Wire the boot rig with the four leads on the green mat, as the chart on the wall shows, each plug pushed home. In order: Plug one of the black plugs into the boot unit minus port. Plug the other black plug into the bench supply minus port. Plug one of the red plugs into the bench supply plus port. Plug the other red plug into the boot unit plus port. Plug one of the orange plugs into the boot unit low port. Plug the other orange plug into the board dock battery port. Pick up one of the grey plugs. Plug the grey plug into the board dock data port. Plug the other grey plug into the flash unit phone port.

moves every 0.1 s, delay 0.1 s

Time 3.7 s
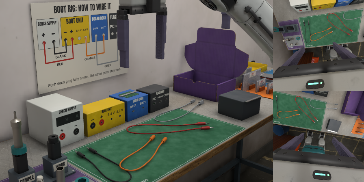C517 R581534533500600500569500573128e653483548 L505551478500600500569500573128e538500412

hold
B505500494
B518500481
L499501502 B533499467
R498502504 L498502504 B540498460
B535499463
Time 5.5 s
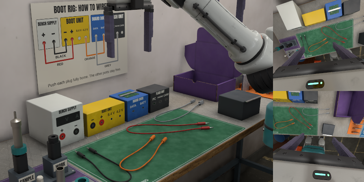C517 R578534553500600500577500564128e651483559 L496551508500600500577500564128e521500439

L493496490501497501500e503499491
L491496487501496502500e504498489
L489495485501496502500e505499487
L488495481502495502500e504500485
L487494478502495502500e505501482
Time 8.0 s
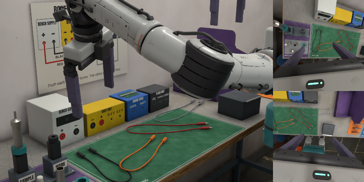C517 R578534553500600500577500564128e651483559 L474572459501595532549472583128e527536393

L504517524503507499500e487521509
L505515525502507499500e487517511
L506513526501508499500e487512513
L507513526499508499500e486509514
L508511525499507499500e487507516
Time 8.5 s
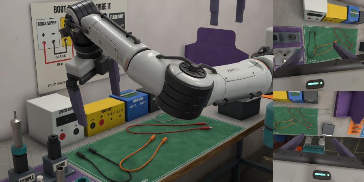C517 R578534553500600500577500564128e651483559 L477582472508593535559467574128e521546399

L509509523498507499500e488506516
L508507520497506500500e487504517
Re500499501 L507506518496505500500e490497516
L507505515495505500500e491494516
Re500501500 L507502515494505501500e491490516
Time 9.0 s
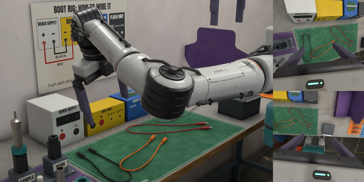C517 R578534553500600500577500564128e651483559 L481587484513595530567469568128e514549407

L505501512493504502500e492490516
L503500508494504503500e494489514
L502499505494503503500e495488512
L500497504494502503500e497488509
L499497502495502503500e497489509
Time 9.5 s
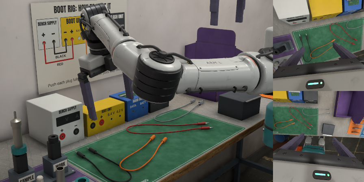C517 R578534553500600500577500564128e651483559 L483587489511598517573480565128e510543415

L498496501495501503500e499488506
L498495499495500504500e499487507
L498495498495500504500e500488505
L498496497495500503500e500489505
L497496497496500502500e500490505
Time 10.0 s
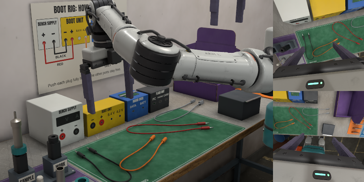C517 R578534553500600500577500564128e651483559 L483585490505600507575491566128e509537419

L497496497497500502500e501492502
L498496497497500503500e501493502
L498496498e501494501
L498497498498500501500e501495501
hold
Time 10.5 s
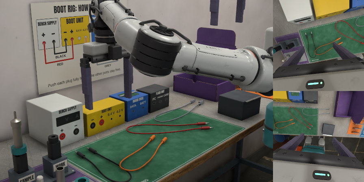C517 R578534553500600500577500564128e651483559 L481582488501600501575499566128e510532420

hold
hold
L493514500500500501460
L485531500500500501460
L479545500500499500460
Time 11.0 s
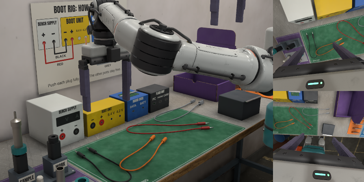C517 R578534553500600500577500564128e651483559 L479586488500600500575500566128e510532420

L476550501
L478546501500500501460
L483536500500500501460
L490520500501500501460
L496506501501500501460
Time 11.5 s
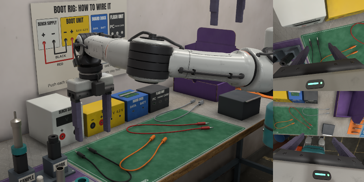C517 R578534553500600500577500564128e651483559 L468609488500600499575500567077e507538424

L500500500501500501460
L500499500500500501474
hold
hold
hold
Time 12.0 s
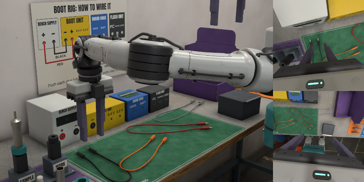C517 R578534553500600500577500564128e651483559 L468609488499600500575501567048e507538424

hold
hold
hold
hold
L500506500
L500513500
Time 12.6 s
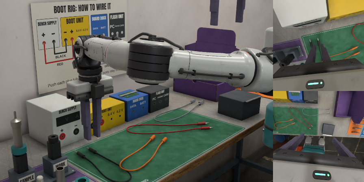C517 R578534553500600500577500564128e651483559 L468609488499600500575501567021e507538424

L500520499500499500500
L500523499
L500521499
L500516500500500500478
L500509500
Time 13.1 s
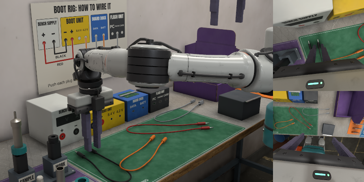C517 R578534553500600500577500564128e651483559 L468619487499600500574501567021e507541424

hold
hold
hold
hold
L500488501
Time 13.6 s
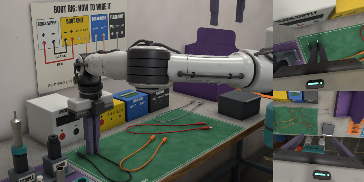C517 R578534553500600500577500564128e651483559 L468622487499600500574501567009e506541424

L501475504
L504468521500498500500
L507471540500497500500
L509487552500497500500
L509506551500496500500
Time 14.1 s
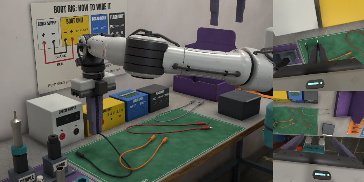C517 R578534553500600500577500564128e651483559 L470609499499600500572501569009e505537430

L506515533
L502513514
L500507503
hold
hold
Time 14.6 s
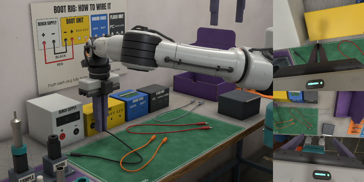C517 R578534553500600500577500564128e651483559 L472614511499600500570501571009e503537444

hold
hold
hold
hold
hold
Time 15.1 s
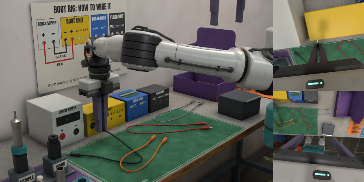C517 R578534553500600500577500564128e651483559 L472614511499600500570500571009e503537443

L498499501501500500500
L497499503
L495500505
L493500507
L492500508
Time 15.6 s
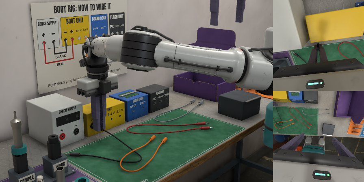C517 R578534553500600500577500564128e651483559 L470614513500600501570500572009e503537445

L491499509
L490499509501500502500
L490499509
L490499509
hold
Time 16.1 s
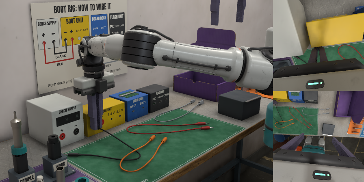C517 R579534552500600500577500564128e651483559 L468614516501600500570500571009e503537450

L494499505e500497500
L496499503e501494496
L498499501e500497494
L501499499
L501499499
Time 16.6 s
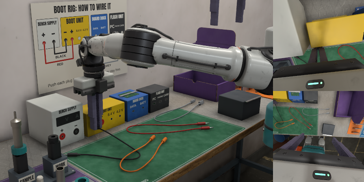C517 R578534553500600500577500564128e651483559 L468614516500600500570500571009e503536450

hold
hold
L500500500
hold
hold
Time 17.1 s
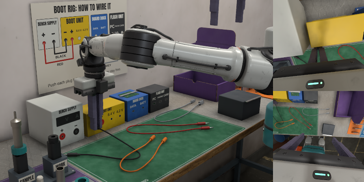C517 R578534553500600500577500564128e651483559 L468614516499600501570500571009e503536449

hold
L501500499500500500513
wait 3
L500499500
hold
hold
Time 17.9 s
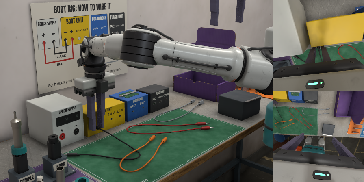C517 R578534553500600500577500564128e651483559 L468614515499600501570500571022e503536449

hold
hold
L501492497
L502484492500497500500
L496480478501487499500
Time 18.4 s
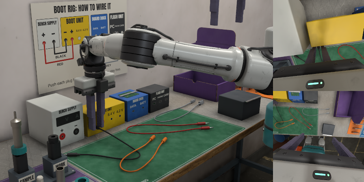C517 R578534553500600500577500564128e651483559 L468613515499600501570500571022e503536448

L488482462502476497500
L480490451504467497500
L476499447504462497500
L476505449504463498500e507510464
L478508456503468499500e509508469
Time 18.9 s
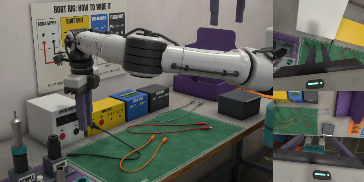C517 R578534553500600500577500564128e651483559 L461606494501600506529494595022e505538430

L487508473502481499500
L494506490500493500500
hold
L500501500500500500500
L501500500500500500500
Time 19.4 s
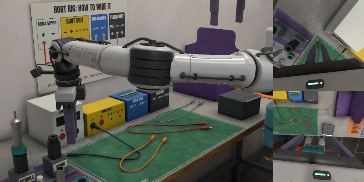C517 R578534553500600500577500564128e651483559 L454609482499600510498490599022e507540422

hold
L500500500
L500501500
L500506500
L499512500500499500500
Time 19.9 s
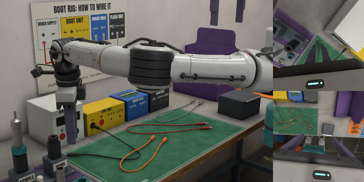C517 R578534553500600500577500564128e651483559 L454609482499600510498490599022e508541422

L499519500
L499522501
L500521501
L500517500500500500477
L500509500
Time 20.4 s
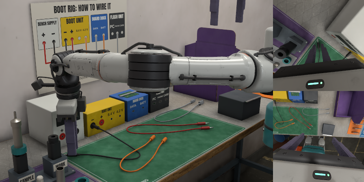C517 R578534553500600500577500564128e651483559 L454619482499600510497490599022e507543422

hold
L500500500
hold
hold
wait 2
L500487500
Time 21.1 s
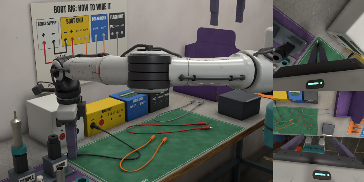C517 R578534553500600500577500564128e651483559 L454621482499600510497490599009e507543423

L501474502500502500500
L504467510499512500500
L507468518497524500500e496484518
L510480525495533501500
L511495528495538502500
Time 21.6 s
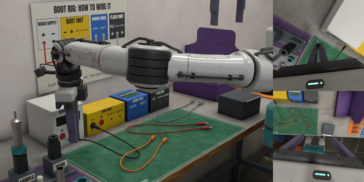C517 R578534553500600500577500564128e651483559 L456609486501600508515492598011e506539425

L510509527495538502500
L508514524496533502500
L505514516499520501500
L502512506500508501500
L500507501
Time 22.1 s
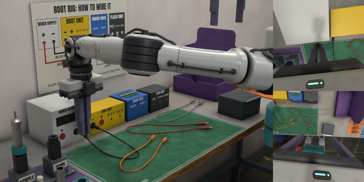C517 R578534553500600500577500564128e651483559 L460612499500600500569500573009e504538438

hold
hold
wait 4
L498500501501501500500
L497499503e500496504
L495500505
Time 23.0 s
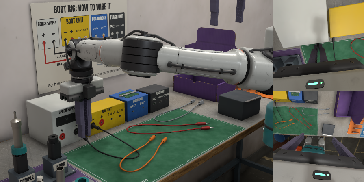C517 R578534553500600500577500564128e651483559 L460613499499600501570500571009e503539438

L493499508
L492500508
L492500508
L490500510
L489498511
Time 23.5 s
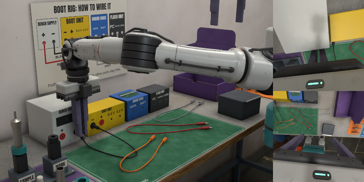C517 R578534552500600500577500564128e651483559 L458614502501600499570500571009e503538444

L491497510
L492496509
L494497508
L496497506
L498497504
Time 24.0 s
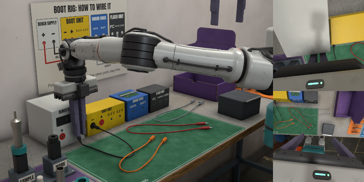C517 R578534552500600500577500564128e651483559 L456614503502600498570500571009e503538447

L501497501
L501498500
hold
hold
L500501500
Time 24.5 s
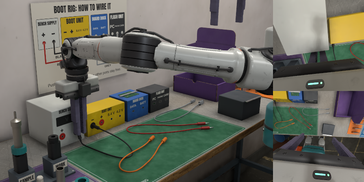C517 R578534553500600500577500564128e651483559 L456613503499600501570500571009e503538444

hold
L500502500
hold
hold
hold
hold
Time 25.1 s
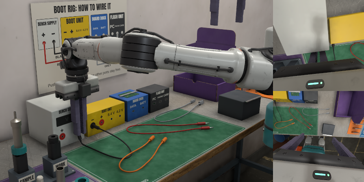C517 R578534553500600500577500564128e651483559 L456613503499600501570500571009e503538444

L497501502
L495501504
L493501507
L491500508
L492500508500500501500
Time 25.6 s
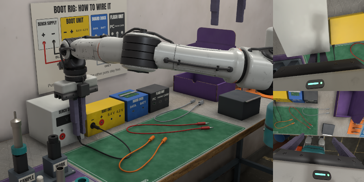C517 R579534552500600500577500564128e651483559 L456613504501600499570500571009e503538446

L493500508500500501500
L493500507502500503500
L493500507504500505500
L493499507504500504500
L493499507504500504500
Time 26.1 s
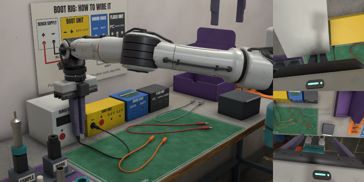C517 R579534552500600500577500564128e651483559 L455614504500600499570500571009e503538448

L493499507503500503500
L494499507502500501500
L495499505
L496499504
L499499501
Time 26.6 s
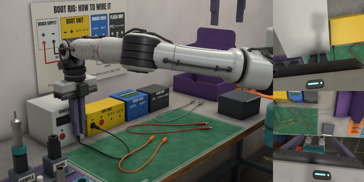C517 R578534553500600500577500564128e651483559 L455614504501600500570500571009e503539447

L502500498501500502500
L503501498
hold
hold
hold
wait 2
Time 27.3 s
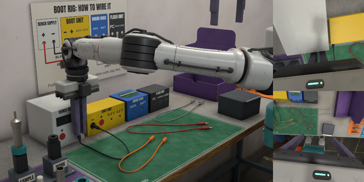C517 R578534553500600500577500564128e651483559 L456613503499600501570500571009e503538444

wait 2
L506501492500499500500e501497490
L512500483500497500500e503496477
L520499474500495499500
L525498467499494498500
L526497465499493499500
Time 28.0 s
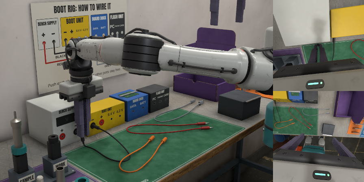C517 R578534553500600500577500564128e651483559 L461613497498600501567500574009e504538434

L525497467499493499500
L521497473499495499500
L515498481499497499500
L508499490500498499500
hold
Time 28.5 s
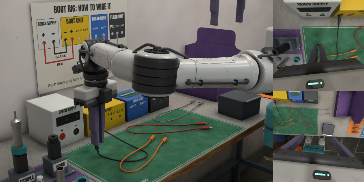C517 R578534553500600500577500564128e651483559 L473611481499600500559500581009e510543416

hold
hold
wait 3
L500499501
hold
hold
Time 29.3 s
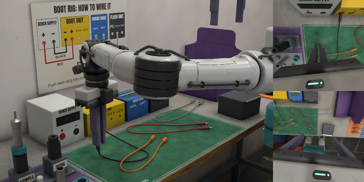C517 R578534553500600500577500564128e651483559 L474611481500600500558500581009e510543415

hold
L500502500
L499505501
L495509503
L491511506
L488512508
